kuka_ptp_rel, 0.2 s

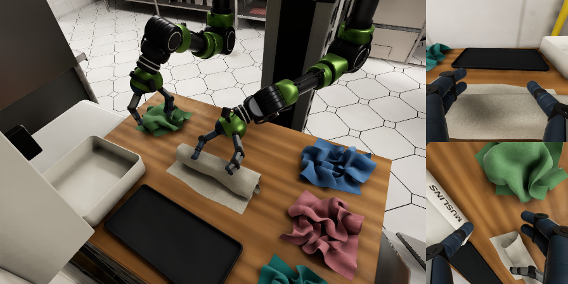R joints -3 6 116 -18 -80 -155, 556 -230 113, 10 0 -99, -90 42 -9, 74, tips 0 -46 146, 12 45 146, -12 45 147. L joints -25 -5 98 39 -27 56, 606 3 75, 95 0 -31, -4 -99 -10, 94, tips 0 56 145, 12 -55 147, -12 -55 147. Torso joints 686. Base. Camera 960 251 600, -57 -39 -72, -50 87 -7

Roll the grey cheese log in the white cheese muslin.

R: PTP_REL {A1 -0.01, A2 -0.03, A3 0.06, A4 -0.01, A5 -0.02, A6 0.00}
R: GRIP(73.8)
L: PTP_REL {A1 -0.14, A2 -0.15, A3 0.09, A4 -0.13, A5 0.15, A6 0.14}
L: GRIP(94.0)
